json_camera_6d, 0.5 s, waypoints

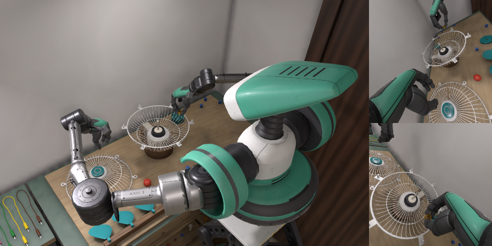R -19 -51 1442, -4 75 66, -86 -36 35, 8, tips 15 34 124, 23 57 126, 6 57 125, -10 42 56, -22 42 51. L -313 76 1287, -4 75 66, -35 61 -71, 26, tips 15 -26 124, 24 -67 125, 6 -67 125, -10 -40 66, -21 -39 59. Base. Camera 1159, 4 -74 -67
{"right": {"position": [-0.019, -0.051, 1.442], "rotation": [-0.506, 0.555, -0.660, -0.861, -0.364, 0.354], "gripper": 0.008, "thumb": [0.015, 0.034, 0.124], "index": [0.023, 0.057, 0.126], "middle": [0.006, 0.057, 0.125], "ring": [-0.010, 0.042, 0.056], "little": [-0.022, 0.042, 0.051]}, "left": {"position": [-0.313, 0.076, 1.287], "rotation": [0.937, 0.257, -0.236, -0.347, 0.610, -0.713], "gripper": 0.026, "thumb": [0.015, -0.026, 0.124], "index": [0.024, -0.067, 0.125], "middle": [0.006, -0.067, 0.125], "ring": [-0.010, -0.040, 0.066], "little": [-0.021, -0.039, 0.059]}, "base": [0.000, 0.000, 0.000]}

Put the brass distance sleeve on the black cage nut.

{"right": {"position": [-0.108, -0.039, 1.434], "rotation": [-0.507, 0.556, -0.659, -0.861, -0.369, 0.351], "gripper": 0.000, "thumb": [0.017, 0.050, 0.118], "index": [0.022, 0.049, 0.122], "middle": [0.005, 0.051, 0.121], "ring": [-0.010, 0.042, 0.056], "little": [-0.021, 0.041, 0.052]}, "left": {"position": [-0.313, 0.076, 1.287], "rotation": [0.937, 0.257, -0.237, -0.347, 0.610, -0.712], "gripper": 0.026, "thumb": [0.015, -0.026, 0.124], "index": [0.024, -0.067, 0.125], "middle": [0.006, -0.067, 0.125], "ring": [-0.010, -0.040, 0.066], "little": [-0.021, -0.039, 0.059]}, "base": [0.000, 0.000, 0.000]}
